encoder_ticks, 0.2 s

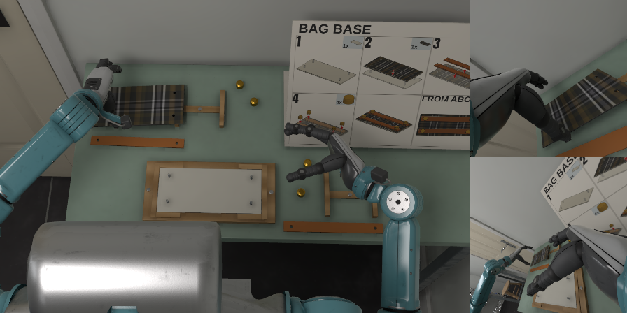R joints 0 28 14 113 96 -62 39, 433 -211 188, -1 100 -5, 97 0 -26, 96, tips 15 -12 123, 21 106 124, 4 106 125. L joints 46 29 -48 93 17 -63 54, 608 163 67, 18 -14 -97, -98 -8 -17, 96, tips 15 16 121, 21 -109 122, 4 -110 124. Torso joints 308. Base. Camera -52 -124 1310, 39 2 -92, 3 -100 -1
2049,2366,2204,3331,3140,1341,2496,96,15,-12,123,21,106,124,4,106,125,2575,2382,1504,3105,2238,1329,2666,96,15,16,121,21,-109,122,4,-110,124,308,0,0,2048

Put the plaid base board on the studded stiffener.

2048,2366,2204,3331,3140,1341,2496,96,15,-12,123,21,106,124,4,106,125,2636,2319,1479,3013,2286,1280,2611,96,15,16,121,21,-109,122,4,-110,123,308,0,0,2048
